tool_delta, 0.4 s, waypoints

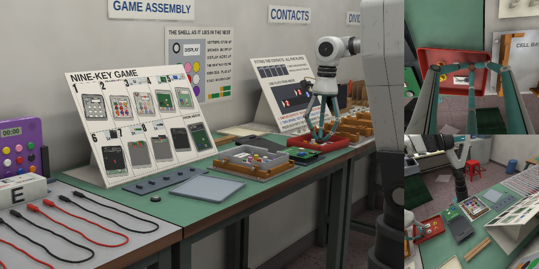R 394 348 1495, -3 100 1, 96 3 27, 17, tips 0 -15 200, 13 7 199, -13 8 199. Camera 1151, 0 22 98, 100 -1 0

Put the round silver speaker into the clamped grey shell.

R500499485500500500499t500500500i500500500m500500500
